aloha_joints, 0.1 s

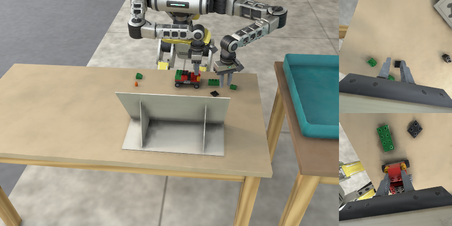R joints 83 -12 -92 87 -97 89 3, 308 145 80, 0 0 -100, 99 10 0, 30. L joints 95 65 -102 110 -90 82 77, 408 299 92, 0 0 -100, 54 -84 0, 26. Torso joints 299. Base. Camera 1622 380 948, -73 -21 -65, -26 97 -3
[1.655, 1.141, -1.783, 1.915, -1.579, 1.433, 1.336, 0.24, 1.443, -0.205, -1.606, 1.524, -1.696, 1.554, 0.056, 0.28, 0.299, 0.000, 0.000, 0.000]

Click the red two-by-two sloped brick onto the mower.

[1.658, 1.141, -1.781, 1.915, -1.576, 1.437, 1.335, 0.24, 1.443, -0.198, -1.610, 1.533, -1.695, 1.552, 0.060, 0.00, 0.298, 0.000, 0.000, 0.000]
